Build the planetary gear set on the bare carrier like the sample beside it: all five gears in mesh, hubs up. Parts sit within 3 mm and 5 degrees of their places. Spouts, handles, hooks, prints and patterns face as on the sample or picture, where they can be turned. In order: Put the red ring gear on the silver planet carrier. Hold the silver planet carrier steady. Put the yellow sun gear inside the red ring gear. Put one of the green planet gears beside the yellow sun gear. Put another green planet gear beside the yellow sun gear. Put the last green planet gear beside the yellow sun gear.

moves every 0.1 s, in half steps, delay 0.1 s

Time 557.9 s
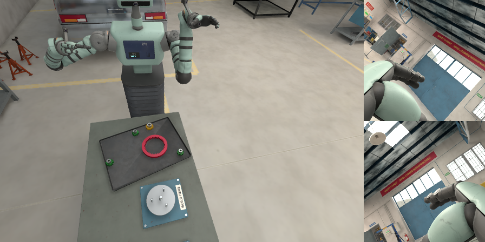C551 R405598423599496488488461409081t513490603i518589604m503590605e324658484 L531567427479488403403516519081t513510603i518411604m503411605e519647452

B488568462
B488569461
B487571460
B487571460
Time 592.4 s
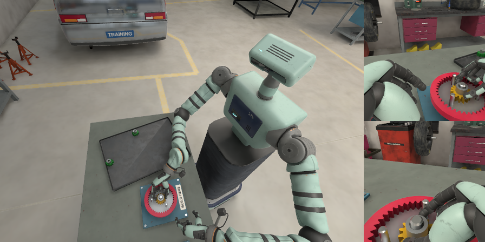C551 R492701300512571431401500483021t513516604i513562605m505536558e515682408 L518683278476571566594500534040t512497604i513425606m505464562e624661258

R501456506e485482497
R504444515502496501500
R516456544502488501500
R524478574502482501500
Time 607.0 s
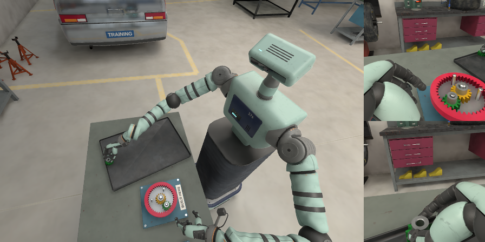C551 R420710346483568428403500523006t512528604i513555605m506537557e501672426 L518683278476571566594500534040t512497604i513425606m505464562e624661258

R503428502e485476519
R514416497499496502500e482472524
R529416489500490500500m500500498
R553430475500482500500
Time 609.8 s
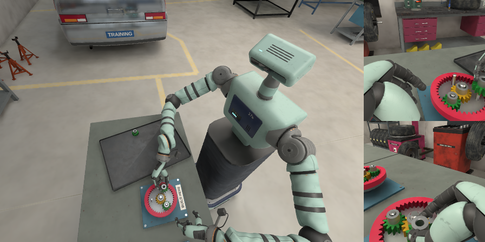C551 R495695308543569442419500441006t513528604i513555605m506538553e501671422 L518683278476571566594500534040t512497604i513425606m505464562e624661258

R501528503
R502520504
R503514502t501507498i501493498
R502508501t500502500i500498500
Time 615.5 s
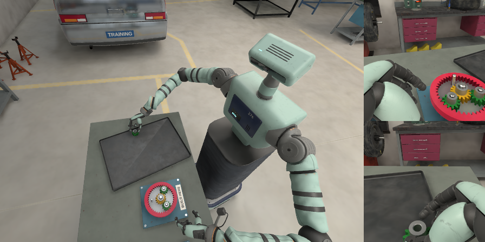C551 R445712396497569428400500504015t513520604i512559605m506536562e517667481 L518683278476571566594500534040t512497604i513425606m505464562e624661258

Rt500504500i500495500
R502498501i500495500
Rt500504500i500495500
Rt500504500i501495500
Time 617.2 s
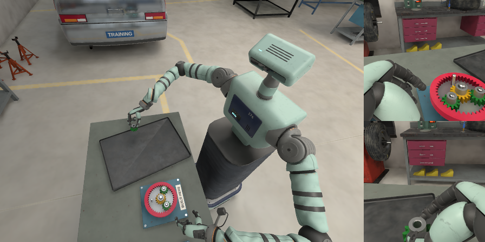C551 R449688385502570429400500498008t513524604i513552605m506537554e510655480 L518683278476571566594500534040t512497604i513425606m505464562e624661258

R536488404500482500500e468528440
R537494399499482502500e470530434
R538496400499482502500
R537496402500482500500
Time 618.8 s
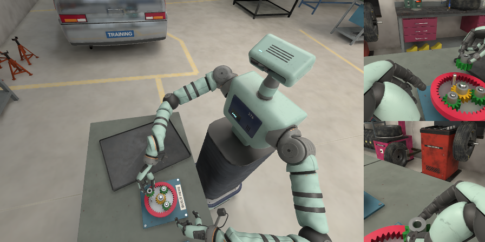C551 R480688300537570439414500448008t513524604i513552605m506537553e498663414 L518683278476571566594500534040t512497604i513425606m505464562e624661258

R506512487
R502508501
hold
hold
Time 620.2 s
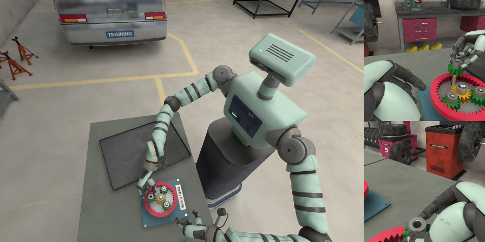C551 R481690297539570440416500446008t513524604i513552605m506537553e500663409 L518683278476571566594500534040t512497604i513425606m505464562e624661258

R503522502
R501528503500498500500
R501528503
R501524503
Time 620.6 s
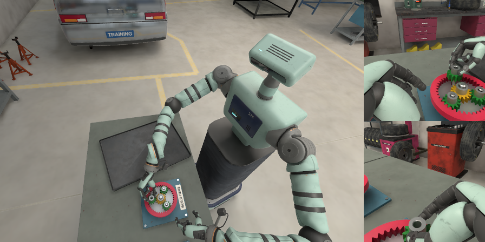C551 R482697297539570440417500445008t513524604i513552605m506537553e502666408 L518683278476571566594500534040t512497604i513425606m505464562e624661258

R502518504
R502512504t501509498i501493498
R501506503t500503499i500498499
R501502503t500499500i500501500
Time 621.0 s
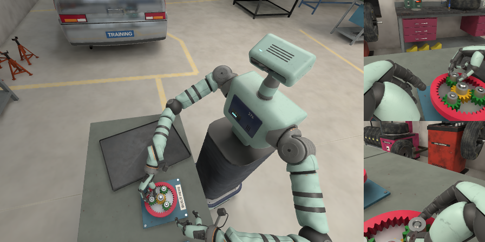C551 R482701297539570440417500445008t513524604i513552605m506537553e503667408 L518683278476571566594500534040t512497604i513425606m505464562e624661258

Rt500499500i500501500
Rt500498500i500502500
Rt500498500i500502500
Rt500496500i500503500
Rt500497500i500504500m500500502
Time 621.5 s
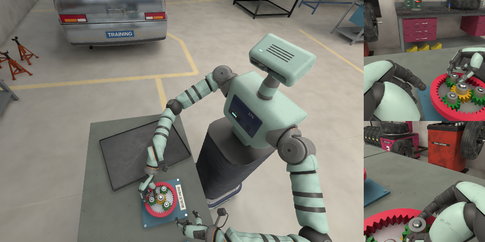C551 R482701297539570440417500445012t513521604i513555605m506537553e503667408 L518683278476571566594500534040t512497604i513425606m505464562e624661258

Rm500500505
Rm500499506
Ri500501500m499499506
R503494502i500501500
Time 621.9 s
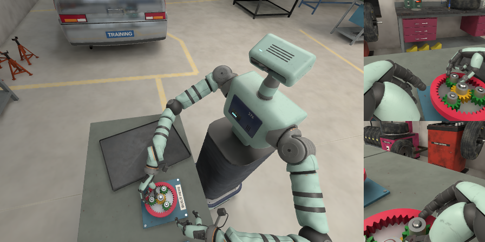C551 R482701297539570440416500445016t513519604i513559605m506536559e503667408 L518683278476571566594500534040t512497604i513425606m505464562e624661258

R503486502
R502474504t500497500i500503500m500501501
R502452508t500492500i500509500
R502434516t500487500i500514500m500500501
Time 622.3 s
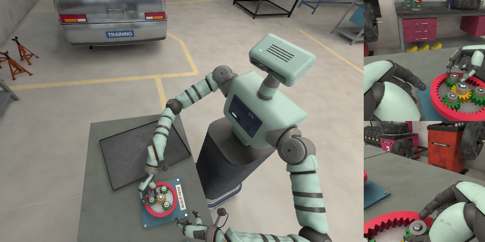C551 R482698297539570440416500445019t512517604i513561605m505536562e502665409 L518683278476571566594500534040t512497604i513425606m505464562e624661258

R502434543t500487500i500513500
R504442573500502500500
R505448593500504500500
R505456600
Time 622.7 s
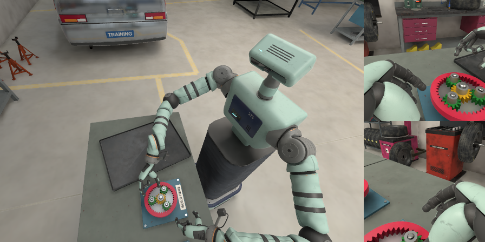C551 R482684308538570440416500446039t512504605i513575605m505536562e497663423 L518683278476571566594500534040t512497604i513425606m505464562e624661258

R504464590498502499500e486482585
R504470573501502498500
R502478550501502498500
R503488531
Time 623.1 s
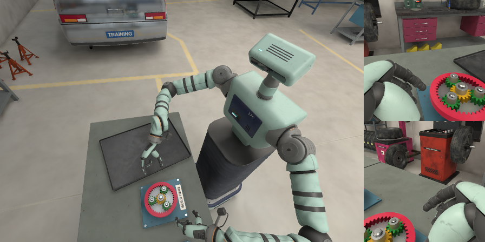C551 R483678324536570439414499448040t512503604i513576605m505536562e495660436 L518683278476571566594500534040t512497604i513425606m505464562e624661258

R502494516
R501496506
hold
hold
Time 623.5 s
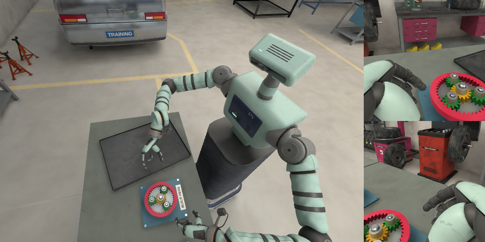C551 R483676328537570439414500449040t512503604i513576605m505536562e495659440 L518683278476571566594500534040t512497604i513425606m505464562e624661258

hold
hold
hold
hold
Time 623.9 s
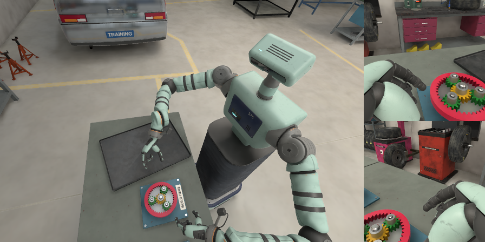C551 R483676328537570439414500449040t512503604i513576605m505536562e495659440 L518683278476571566594500534040t512497604i513425606m505464562e624661258

hold
hold
hold
hold
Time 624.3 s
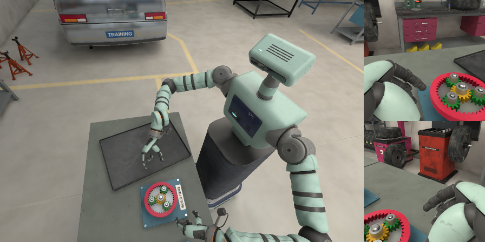C551 R483676328537570439414500449040t512503604i513576605m505536562e495659440 L518683278476571566594500534040t512497604i513425606m505464562e624661258

done
